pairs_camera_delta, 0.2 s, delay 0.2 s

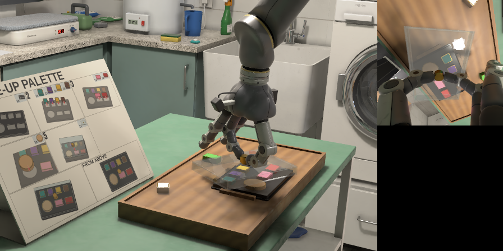R 119 73 1346, -8 94 34, -55 -33 77, 18, tips 0 -24 158, 30 110 169, 0 17 160, -30 111 168. Camera 548, 4 -96 -29

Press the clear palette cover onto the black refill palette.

position x=+27 y=+1 z=+43 rotation rx=+1.1 ry=-25.0 rz=-7.6 grip=-14 thumb thumb_x=+0 thumb_y=+3 thumb_z=-1 index index_x=+0 index_y=+1 index_z=+0 middle middle_x=+0 middle_y=-5 middle_z=-3 ring ring_x=+0 ring_y=+0 ring_z=+0
